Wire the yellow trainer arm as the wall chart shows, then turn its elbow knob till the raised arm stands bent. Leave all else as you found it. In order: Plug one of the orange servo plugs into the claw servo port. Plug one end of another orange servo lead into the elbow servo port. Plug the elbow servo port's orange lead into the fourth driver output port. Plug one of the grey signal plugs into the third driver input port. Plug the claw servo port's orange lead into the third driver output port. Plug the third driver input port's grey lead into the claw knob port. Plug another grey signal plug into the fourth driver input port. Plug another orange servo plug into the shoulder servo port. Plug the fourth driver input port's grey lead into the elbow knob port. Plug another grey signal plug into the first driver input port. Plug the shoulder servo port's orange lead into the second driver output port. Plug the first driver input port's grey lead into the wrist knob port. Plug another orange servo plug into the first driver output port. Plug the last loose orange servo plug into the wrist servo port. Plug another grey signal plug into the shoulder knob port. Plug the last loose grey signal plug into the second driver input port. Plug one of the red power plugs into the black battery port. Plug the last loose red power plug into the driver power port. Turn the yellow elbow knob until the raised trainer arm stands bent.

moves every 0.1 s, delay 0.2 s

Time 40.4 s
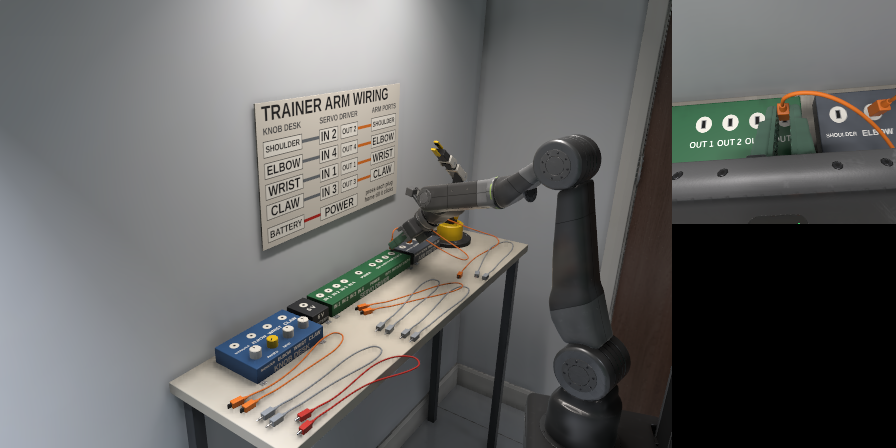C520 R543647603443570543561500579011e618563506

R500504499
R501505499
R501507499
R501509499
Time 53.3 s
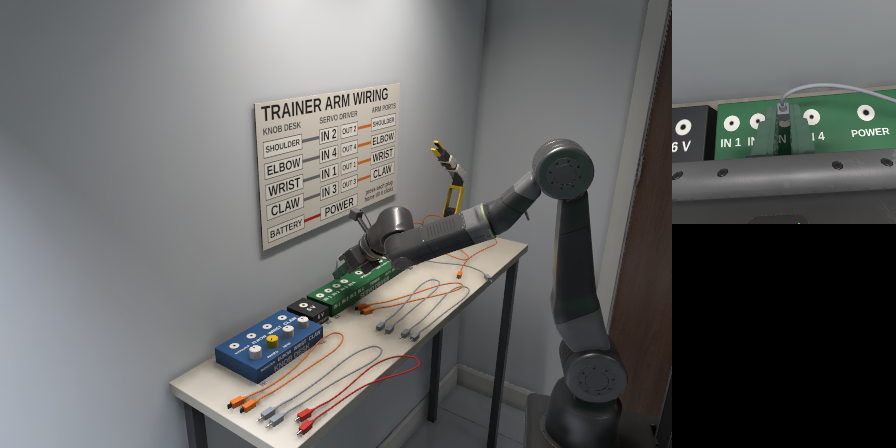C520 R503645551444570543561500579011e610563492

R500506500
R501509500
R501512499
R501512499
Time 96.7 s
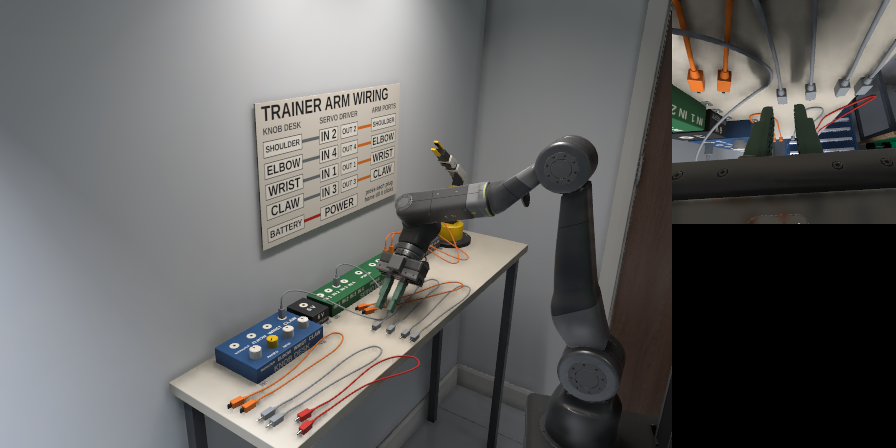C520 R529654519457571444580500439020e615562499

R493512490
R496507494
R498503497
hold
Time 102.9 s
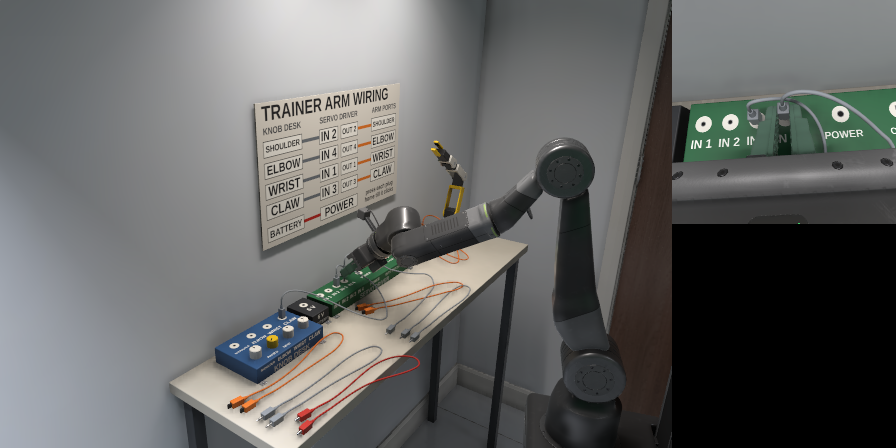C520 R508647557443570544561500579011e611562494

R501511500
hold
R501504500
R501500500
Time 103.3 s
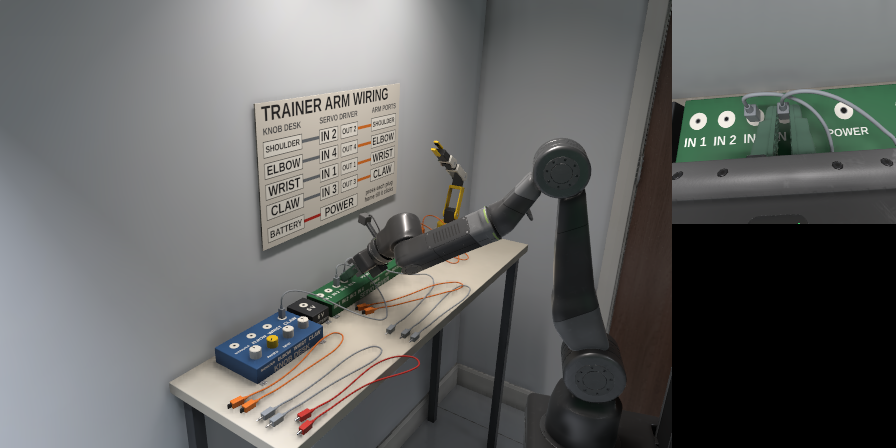C520 R508650557442569544561500580011e610563495

R501498500
hold
hold
R501498500500500500515
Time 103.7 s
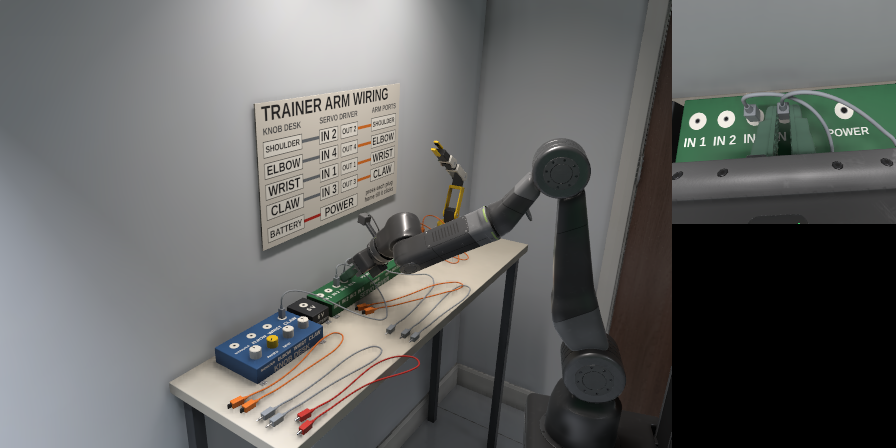C520 R508650557443570544561500579011e610563494

R501498500500500500506
hold
hold
hold
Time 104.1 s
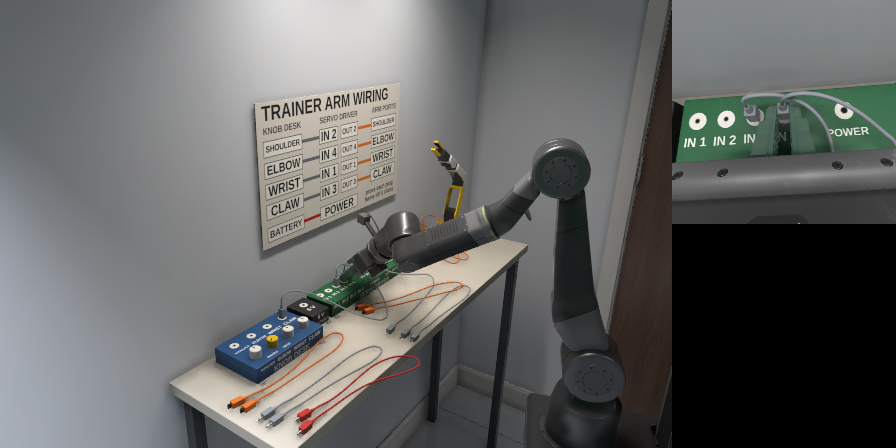C520 R508650557443570543561500580011e610563494

hold
hold
hold
R506493495
R512486491499501500500
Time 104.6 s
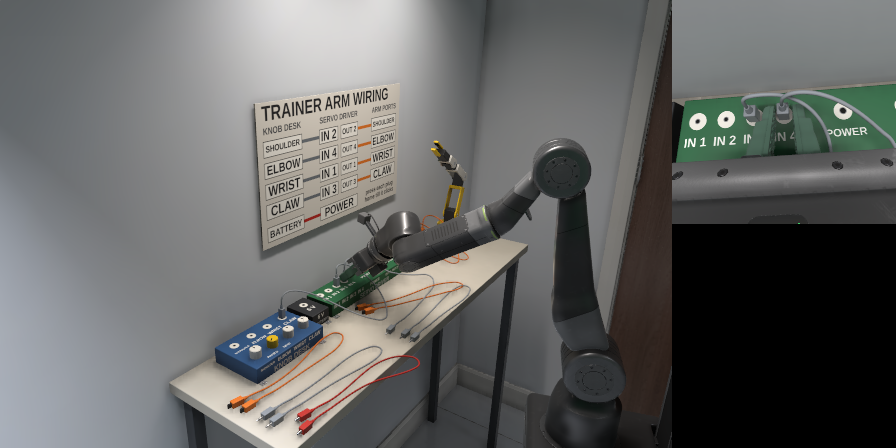C520 R508650557443570544561500579017e610563494

R515481490496505500500
R515482490492508499500
R513484491489511498500
R511486492487513498500
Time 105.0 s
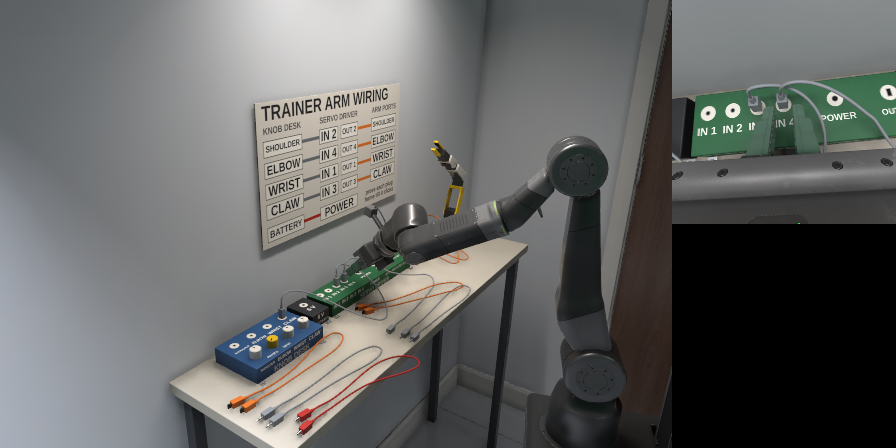C520 R512645555444571544563502577017e616561492

R510488493487513498500
R510488493487513498500
R510488494486514498500
R510488494486514498500
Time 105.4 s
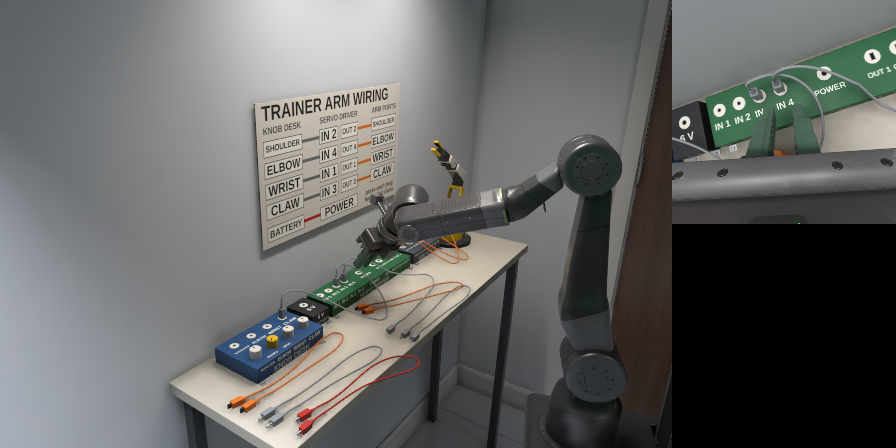C520 R517639551454580539576513563017e621560490

R510488494487513498500
R510488494487513498500
R511492493487513498500
R511498492486513498500
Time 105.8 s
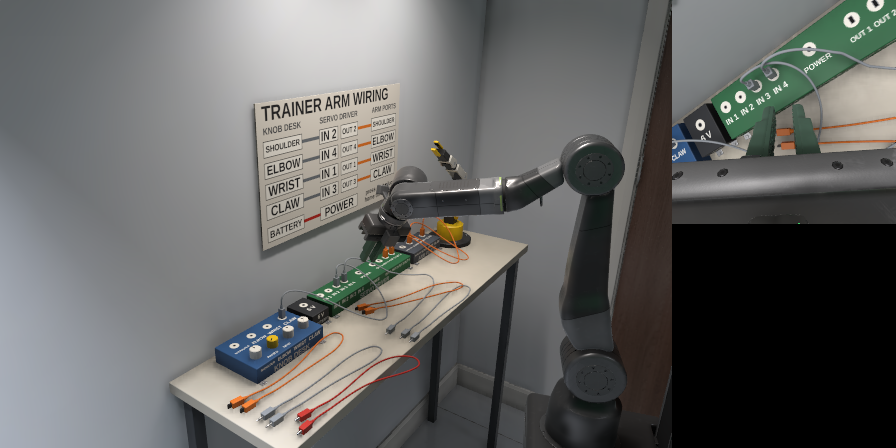C520 R522633548464589529589523540017e622560489

R512503491486514498500
R513505491487514498483
R513506491487513498500
R513506491486513498500
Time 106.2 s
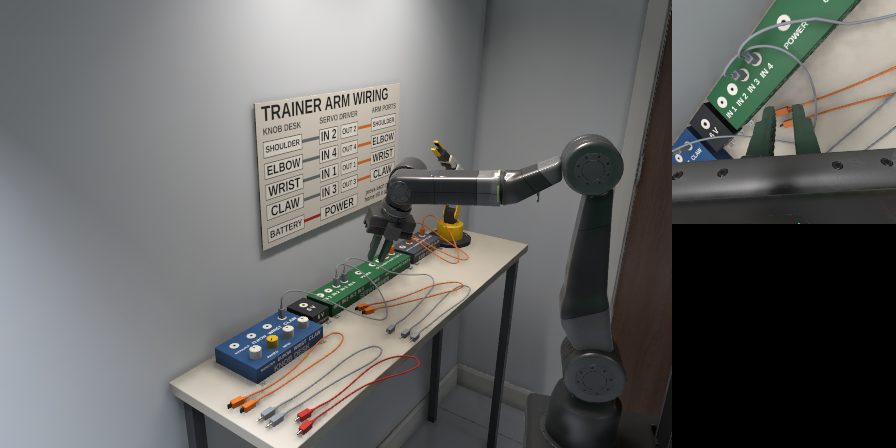C520 R526632545471594518595526519017e622560490

R513507490486513498500
R513507490487513499500
R511507491487513499500
R509508492487514498500
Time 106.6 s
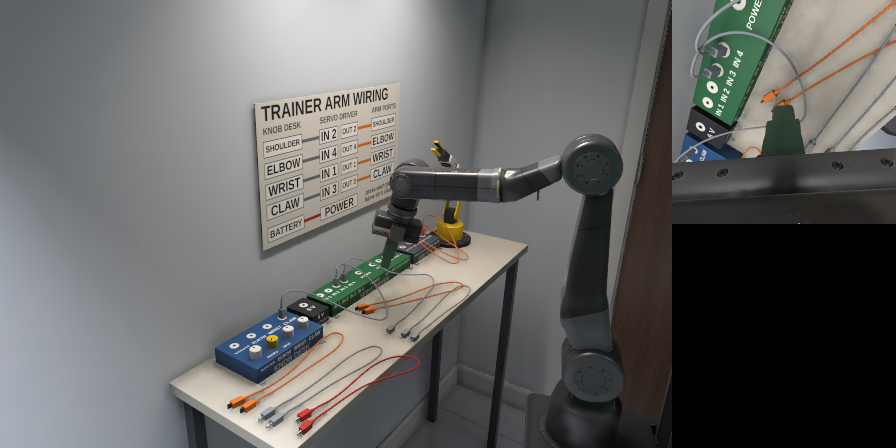C520 R532636540476597502597524491000e623560491

R505512492486514498500
R503514492486513498500
R501515493487513498500
R501515493487513498500
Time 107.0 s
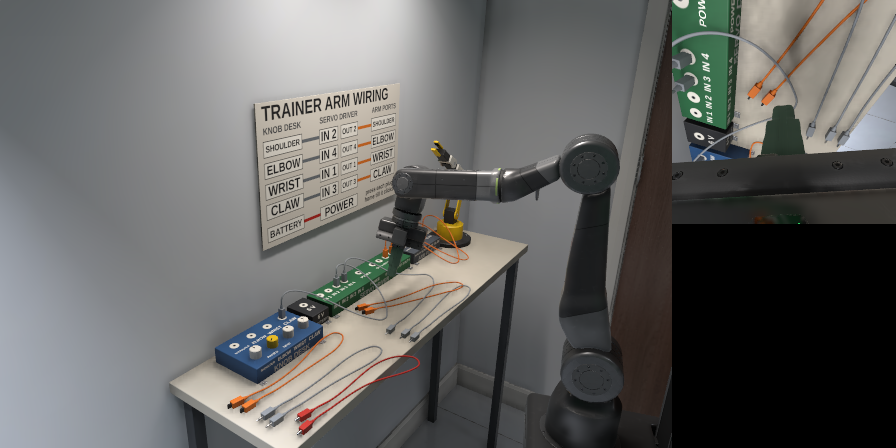C520 R535640537477597487593517467000e622560492

R502515494486513498500
R501516494487513499500
R500520494490510499500
R500524493493507499500
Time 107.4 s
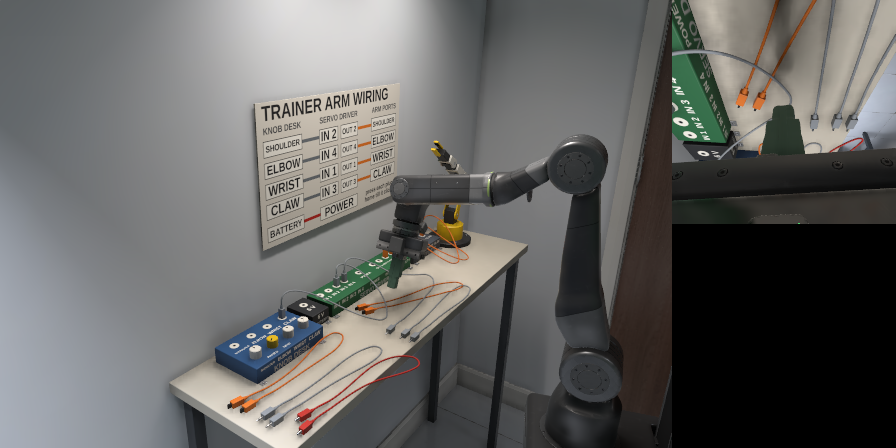C520 R535646534477594474586507449000e618561495

R497526492
R492522489
R486514483
R480505478
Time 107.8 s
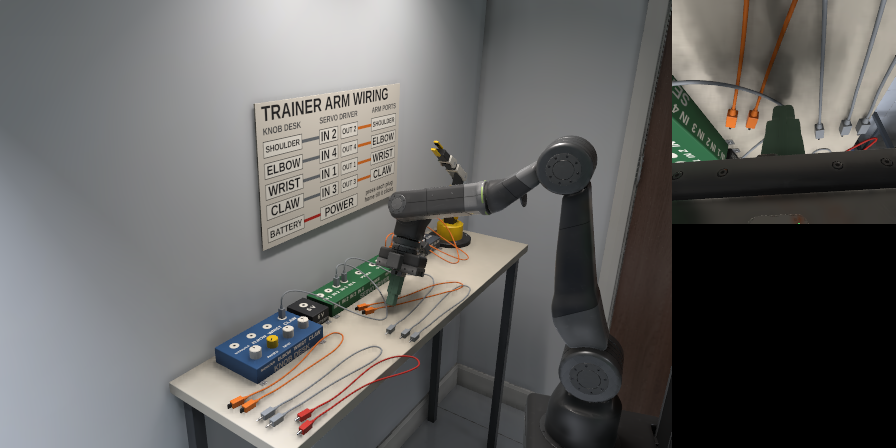C520 R534658531475591467579500439000e615562498

R478501475
R479500474
R479499474
R479500475
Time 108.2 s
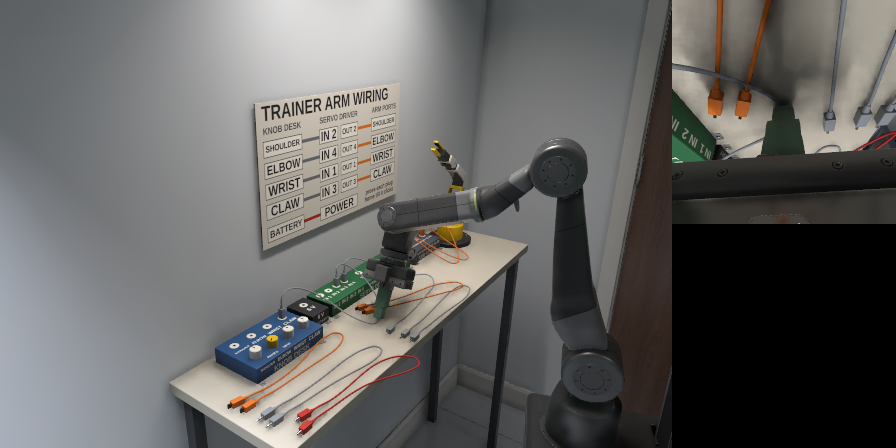C520 R526660521475591467579500439000e610563496

R480500476
R481499478
R483500481
R488499485
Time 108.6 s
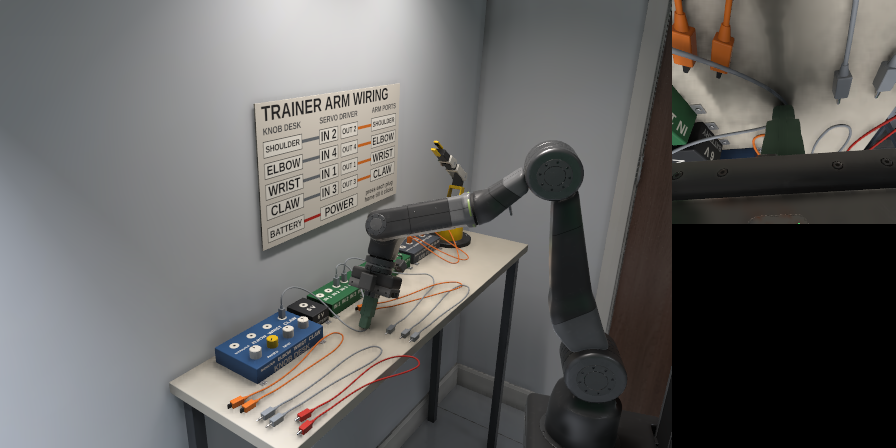C520 R517660511475591467579500439000e606564494

R498494495
R508488507499501501500
R516484518498503503500
R520484525497506504517
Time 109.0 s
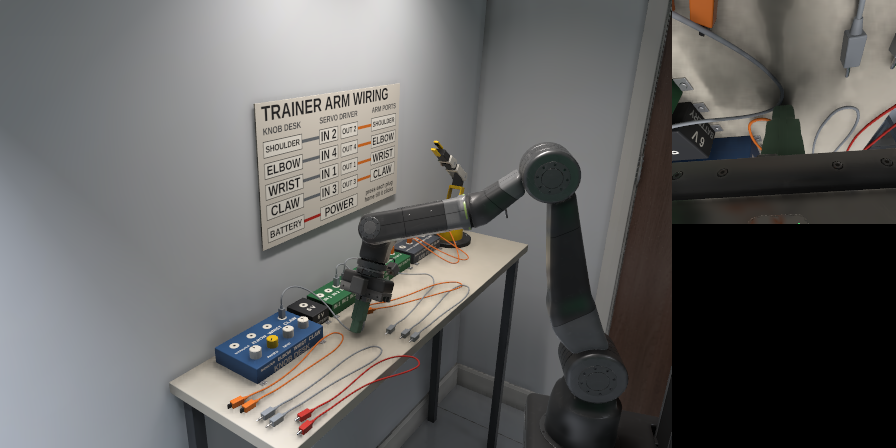C520 R513659506475591467579500439000e604564492

R520487529495510506500
R520491531493512508500
R518492533493513509500
R515492534493514509500
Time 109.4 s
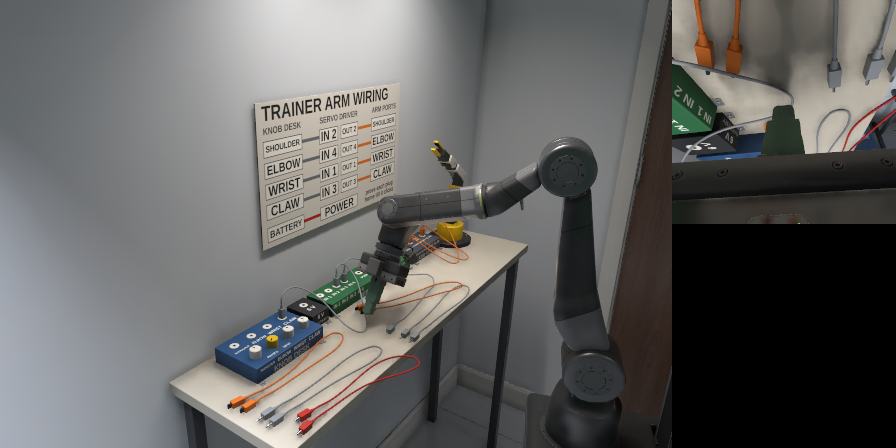C520 R521653518464586465572502430000e613562494

R507495534492514508500
R499496534493513508500
R496498529495510507500
R497499521496507505500
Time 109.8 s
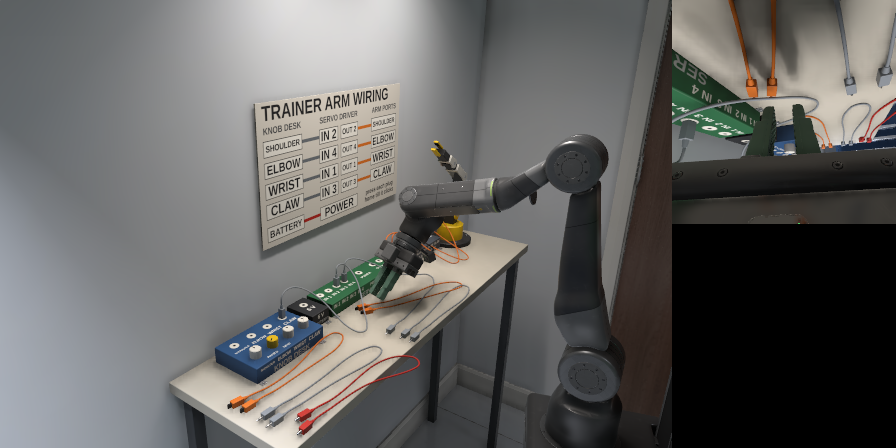C520 R526650531448577464558501418017e619561497

R498499510498504502500
hold
R500499499
hold
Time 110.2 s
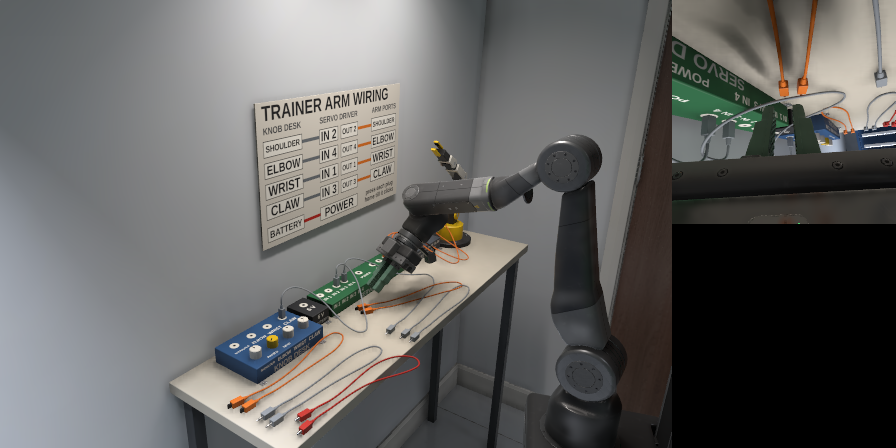C520 R524650540438571466548500412017e617562501

R500500500
R499504499
R497508498
R494513496
R491517494
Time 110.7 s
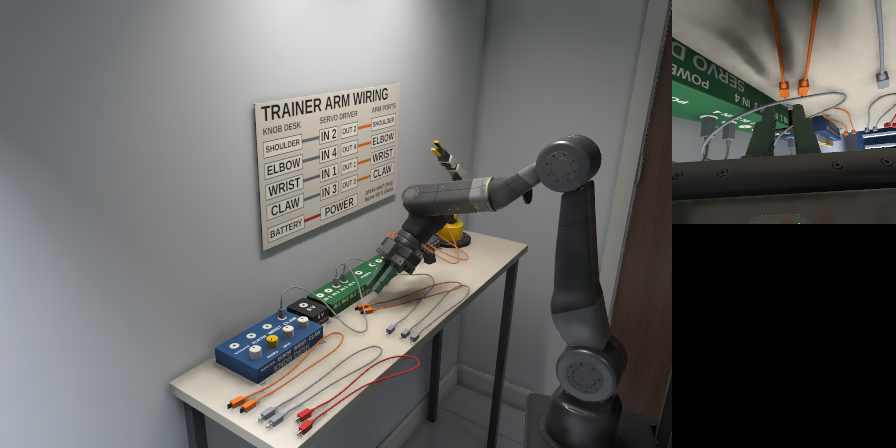C520 R524651540438571467548500412017e617562501

R490516494
R491513494
R493509495
R495505496
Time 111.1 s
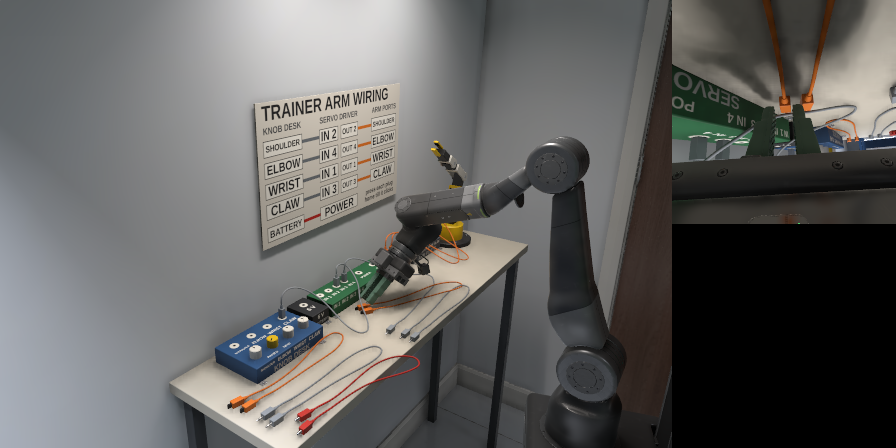C520 R520658538438571466548500412017e612563503

R498502498
R500501499
R501500499500500500483
hold
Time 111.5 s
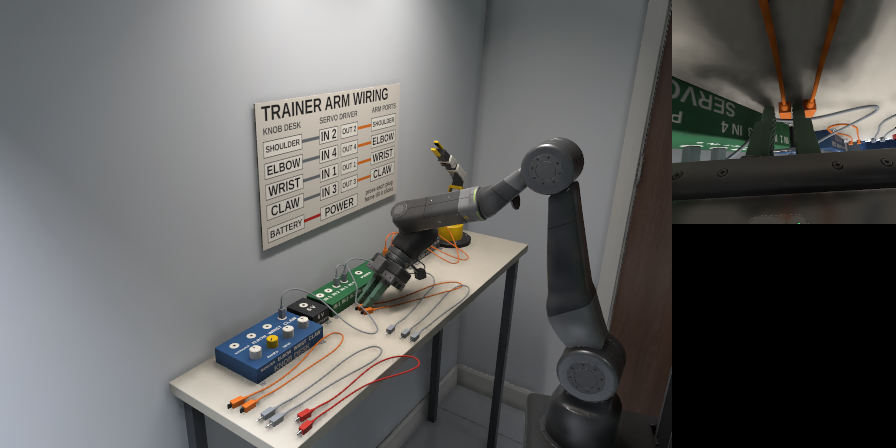C520 R518660537438571467548500412017e610564504

R500500500
hold
hold
hold
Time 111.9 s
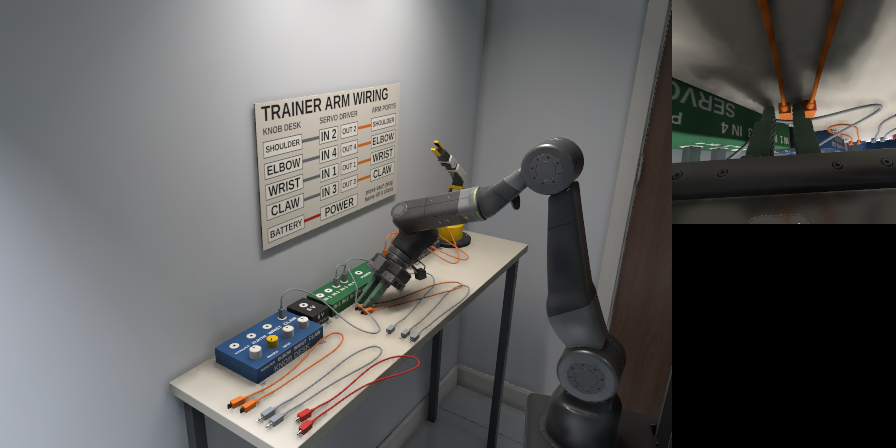C520 R518660537438571467548500412013e610564504

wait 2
R506494502
R511487505
R517479508502498500500
R522475511505495500500
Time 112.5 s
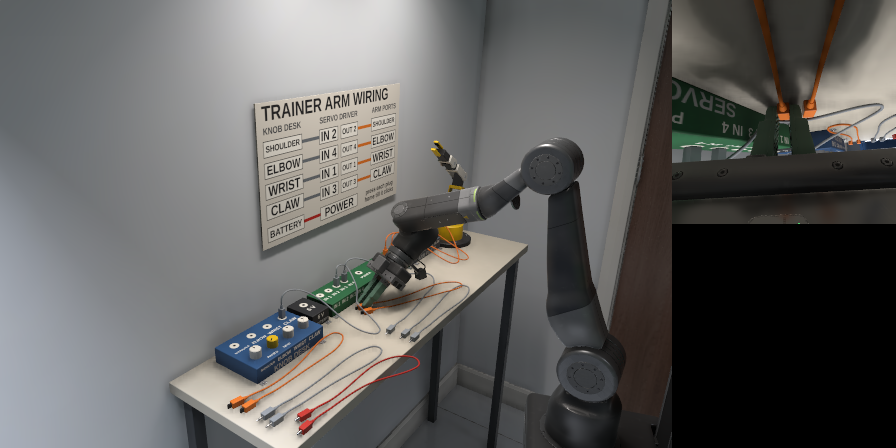C520 R519659538438571466548500412011e611564504

R522474511509492500500
R520476510513490499500
R518477509515488498500
R517478509515488498500
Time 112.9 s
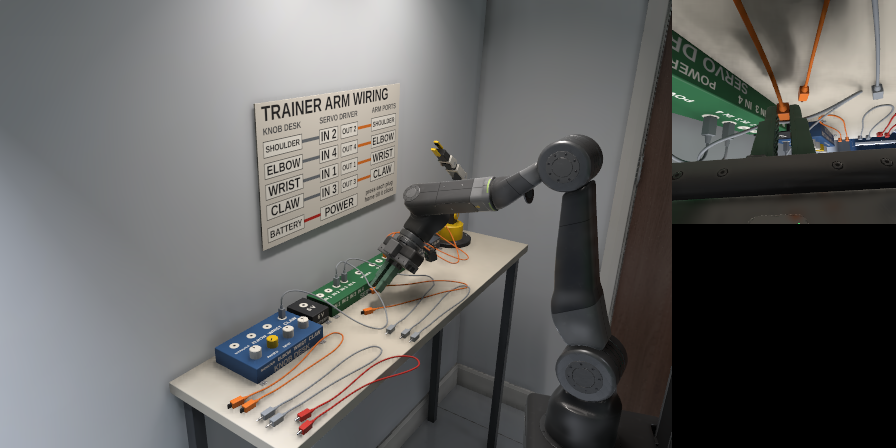C520 R527649542440574468554507416011e618562500

R517478509515488499500
R518478510515487499500
R518480511515487499500
R517483514515488499500
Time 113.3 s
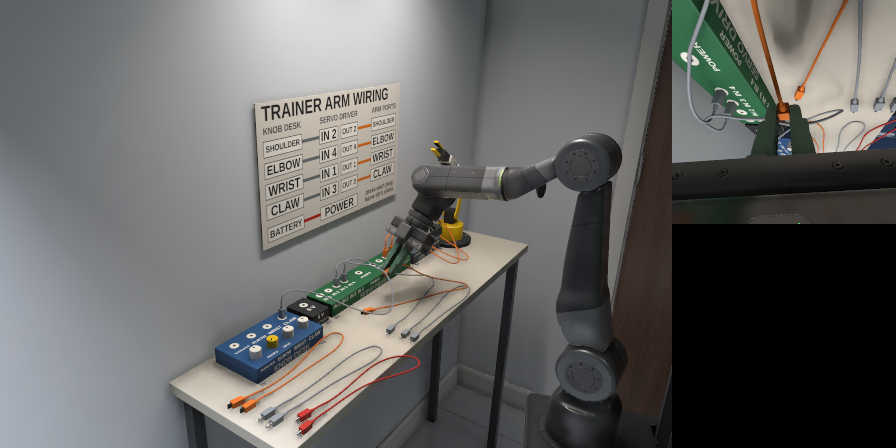C520 R535640546447581475568523430011e625560495

R517487518515488498500
R518492521515488498500
R518494523515488499500
R517493523515488499500
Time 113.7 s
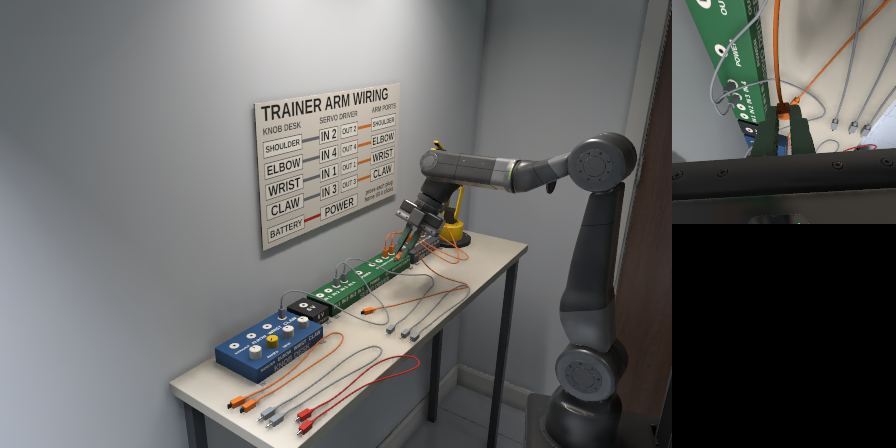C520 R542632553453587485580535451011e629559492

R517493524515488499500
R517494523515488498500
R517494523516488498500
R517494523516488499500
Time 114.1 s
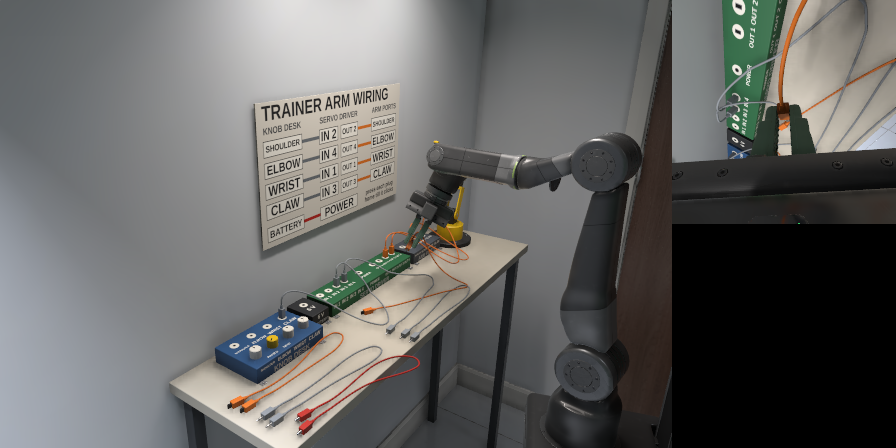C520 R550629563455589496587542476011e630559492

R517494524515488499500
R516494525515488499500
R513495526515488499500
R510497526515488498500
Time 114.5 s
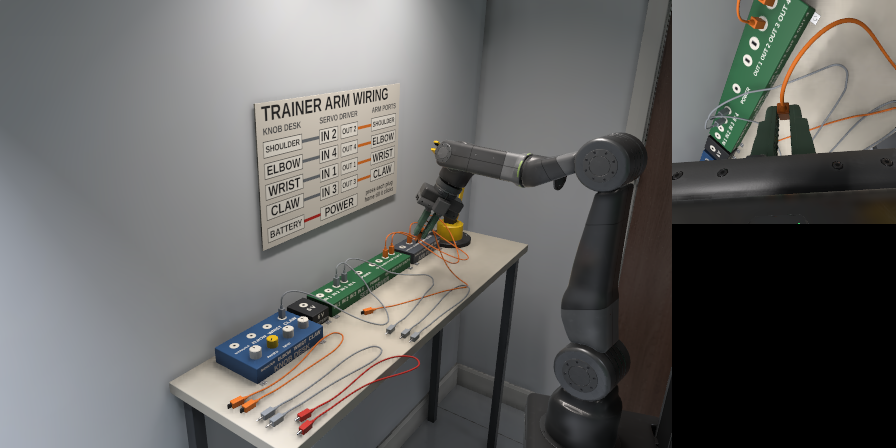C520 R557627572457590507590543499011e632559491

R508499528515488498500
R506500529516488499500
R506500529516488499500
R506499528515488499500
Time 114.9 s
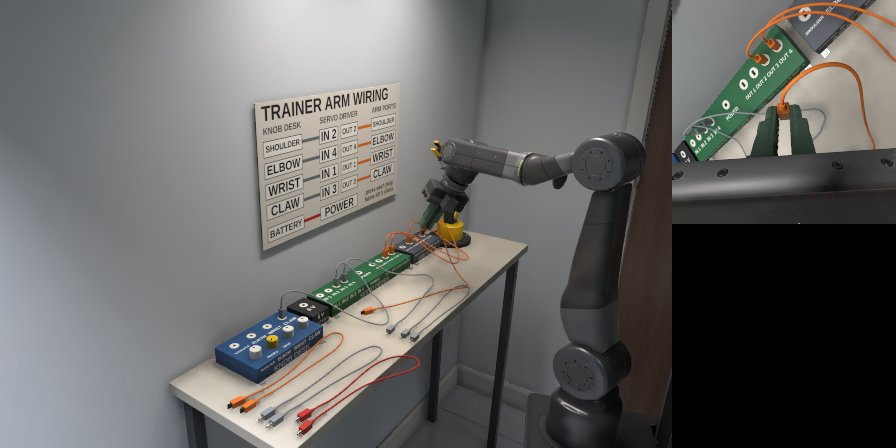C520 R562626586456587521588538529011e631559493

R503499527515488499500
R499500527515488499500
R491501525515488499500
R484502522516488499500
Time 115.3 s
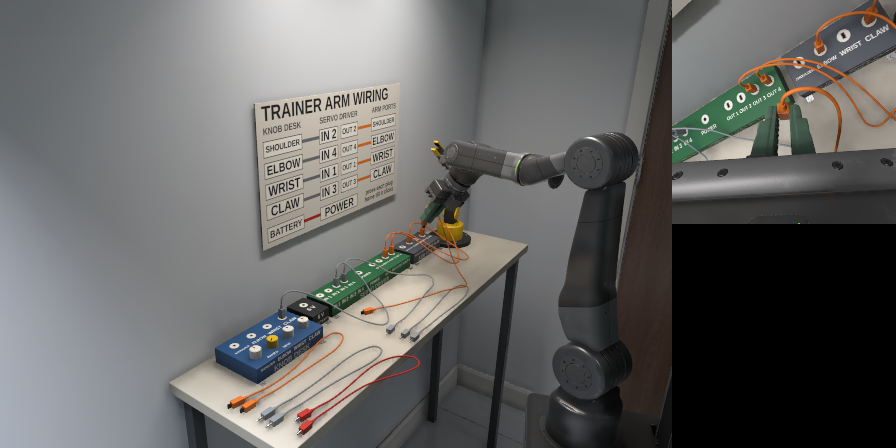C520 R564626599452582531581527552011e629560497

R481503521516488499500
R480504521515489499500
R478510521512491499500
R477517520509493500500
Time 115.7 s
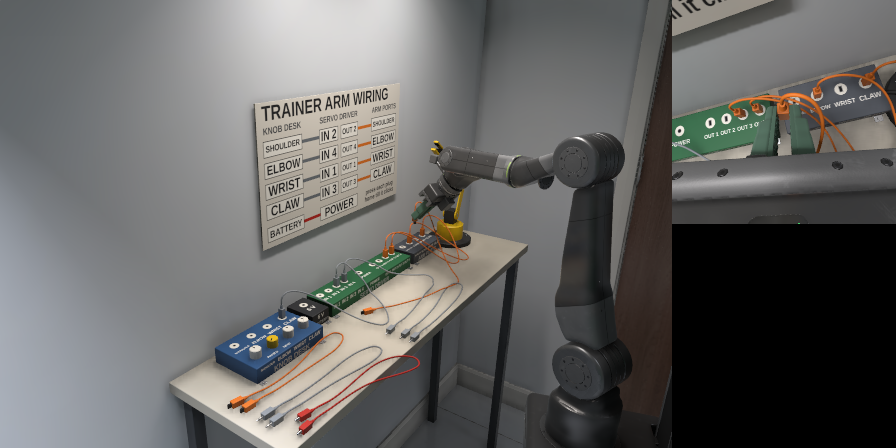C520 R559627608448576539571513569011e626561502

R482529515505496500500
R490537508502498500500
R500534499
R508525492
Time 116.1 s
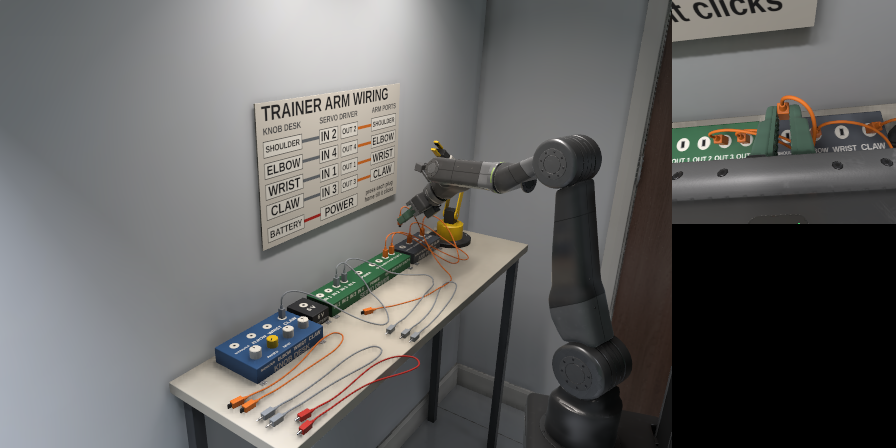C520 R549635618443570544561500579011e619564512

R511513490
R510504491
R506500495
R503499498
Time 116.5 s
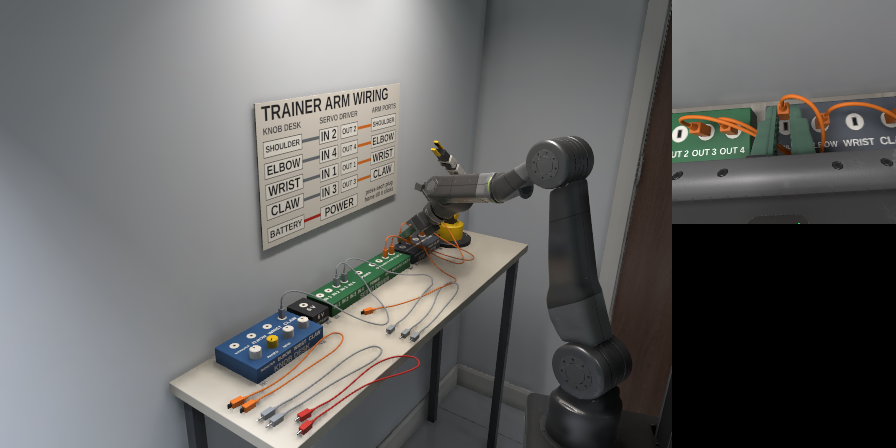C520 R550646617443569544561500579011e618564514

hold
hold
R499500499499500500500
R499502499
